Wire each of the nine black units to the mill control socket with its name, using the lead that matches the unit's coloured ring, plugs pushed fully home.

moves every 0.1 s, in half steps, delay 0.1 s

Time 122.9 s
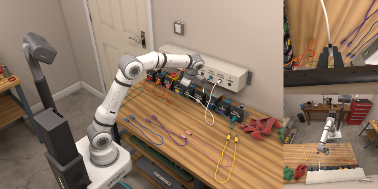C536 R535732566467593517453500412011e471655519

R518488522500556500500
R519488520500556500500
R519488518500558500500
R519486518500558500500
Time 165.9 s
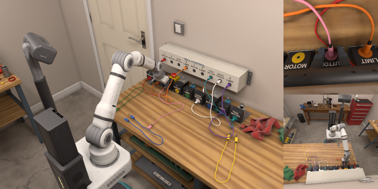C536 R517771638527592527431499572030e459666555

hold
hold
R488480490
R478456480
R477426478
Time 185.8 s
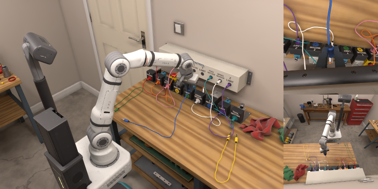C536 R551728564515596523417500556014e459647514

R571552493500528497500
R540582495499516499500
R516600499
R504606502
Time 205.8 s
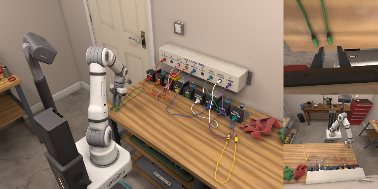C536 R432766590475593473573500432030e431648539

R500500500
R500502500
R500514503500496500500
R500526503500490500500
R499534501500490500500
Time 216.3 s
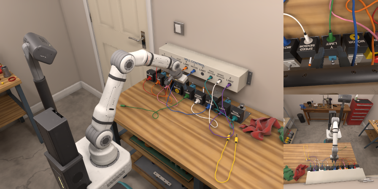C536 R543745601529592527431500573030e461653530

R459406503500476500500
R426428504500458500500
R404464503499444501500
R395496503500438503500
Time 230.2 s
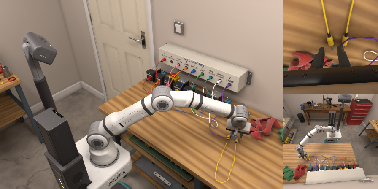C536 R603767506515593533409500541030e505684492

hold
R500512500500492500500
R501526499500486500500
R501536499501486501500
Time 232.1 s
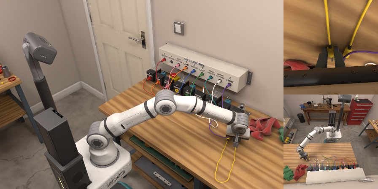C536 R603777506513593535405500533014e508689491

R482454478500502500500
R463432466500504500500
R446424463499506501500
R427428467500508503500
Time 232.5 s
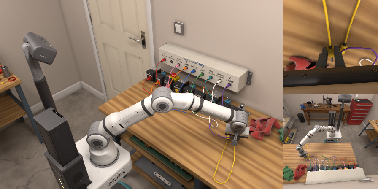C536 R599768501513593535406501534014e504682489

R413440469501508501500
R403452473500508500500
R400458479500508500500
R397460484499508501500
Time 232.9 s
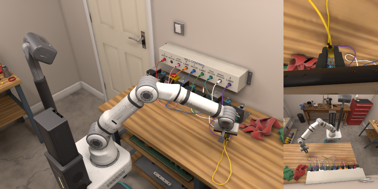C536 R581755495515593534408500540014e488664487

R397462490500508503500
R398460506500508503500
R403460526500508500500
R410462547500508500500
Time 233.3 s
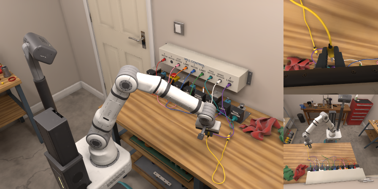C536 R560747493517593533411500546014e467650488

R415464561499508501500
R422464569500508503500
R422464571501508501500
R423464570501508501500
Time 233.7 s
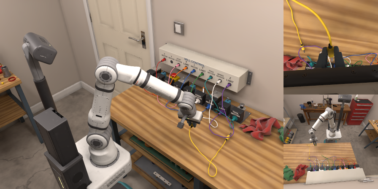C536 R541739505519593531414501551014e447642494

R423464573500508500500
R429466576500508500500
R431466579501506501500
R435468583501506501500
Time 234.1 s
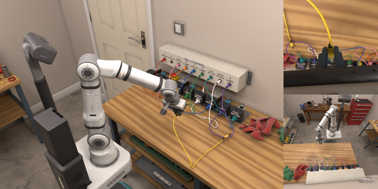C536 R525731521522593530418501557014e427638497

R440470587501508501500
R447470592501508501500
R451472593500508503500
R452472595500508500500
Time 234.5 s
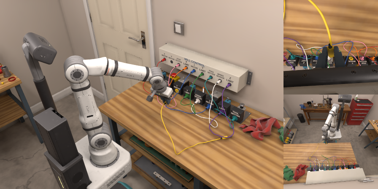C536 R512725539523593529421500561014e415639495

R453472596500508500500
R453470596501508501500
R453470596501508501500
R452472598500508500500
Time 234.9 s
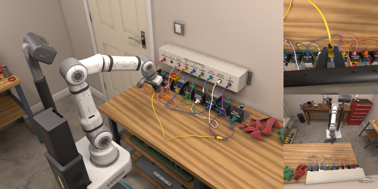C536 R501719560525593527425501566014e414639491

R455472598500508500500
R473480603501508501500
R497492602501506501500
R536510593
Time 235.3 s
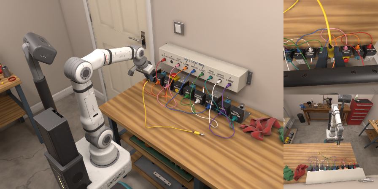C536 R492713581526593526429501571014e420638495

R566524578501502499500
R583532567
R587536563
R585542560
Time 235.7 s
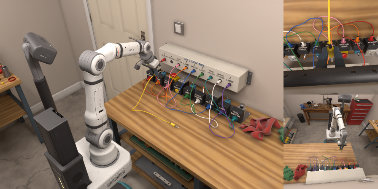C536 R504717598527593525431500572014e433640511

R579554555
R556574538
R532596522
R515606508
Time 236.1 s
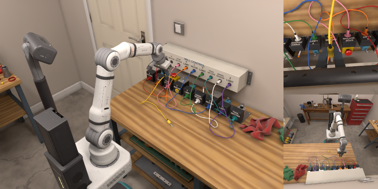C536 R519729610527593525431500572014e446646526

R506610500
R501612499
R501608501
R507596507
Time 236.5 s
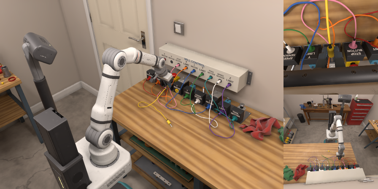C536 R521753611527593526431500572014e453651534

R512578510
R519552518
R522530520
R514514515
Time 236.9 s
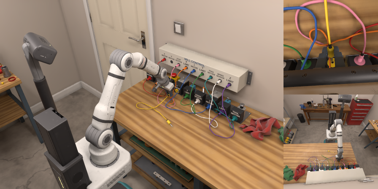C536 R523770613527593526431500572014e460658542

hold
hold
hold
R491498508
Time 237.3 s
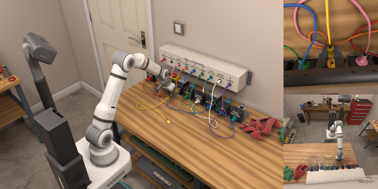C536 R525772615527593526431500572014e461660544

R481496518
R477496525
R477496525
R478498523
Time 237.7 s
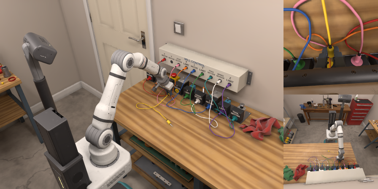C536 R522771618527593526431500572014e460660545

R482496519
R488498511
hold
R500500500
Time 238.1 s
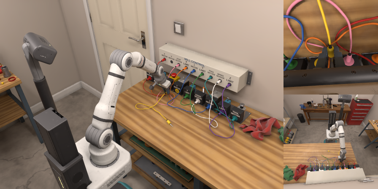C536 R518771622527593526431500572014e458660547

hold
hold
hold
R490490493
R481482485
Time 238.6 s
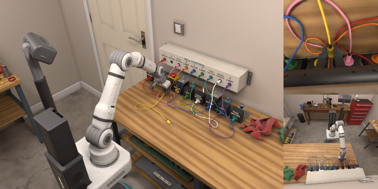C536 R518771622527593526431500572014e458660547

R474474481
R472474482
R472474482
R472474482
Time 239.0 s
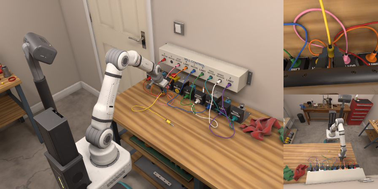C536 R513765618527593526431500572014e454655543

R475478482
R481480485
R489490491
R497496497
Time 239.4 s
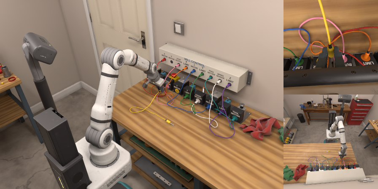C536 R508761615527593526431500572014e450651538

hold
hold
R489498483
R481496466503500500500
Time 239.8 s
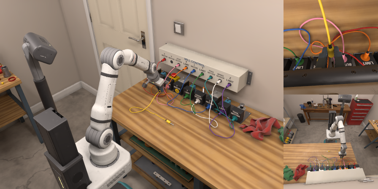C536 R508761615527593526431500572014e449651537

R494494453
R517498451
R535504456
R545504463
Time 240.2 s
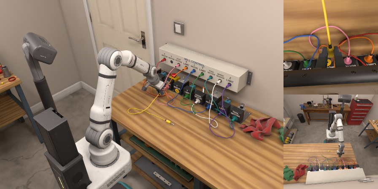C536 R509760605527592527431499572014e447648531

R550504491
R550506521
R547508538
R544508541
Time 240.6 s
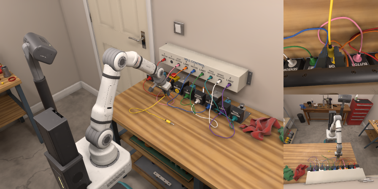C536 R519762605527593527431499572014e453650532

R540514536
R533526532
R519534523
R505538514
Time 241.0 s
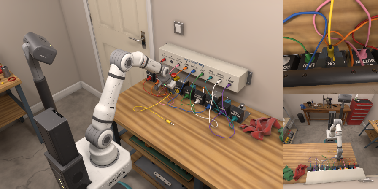C536 R527766612527593527431499572014e460656539

R493530510
R488520511
R490510510
hold
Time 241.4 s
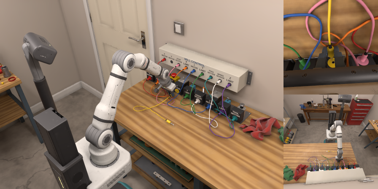C536 R526772615527592527431499572014e462659543

hold
hold
R506498503497500500500
R510498507
R511500509
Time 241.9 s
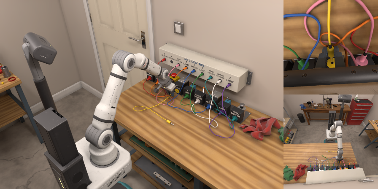C536 R526772615527593526431500572014e462660544

R511500509
R511500509
R508500509
R505498506500502500500
